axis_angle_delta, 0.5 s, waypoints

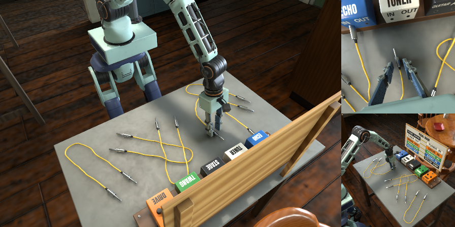R 614 111 29, 16 2 -99, 10 -100 0, 34. Base. Camera 1004 -338 769, -56 35 -75, 55 83 -2

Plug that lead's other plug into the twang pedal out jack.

position: 0.0 0.0 -0.5; rotation: 0.18 -0.98 0.07 0.1; gripper: 0.0
base: 0.0 0.0 0.0
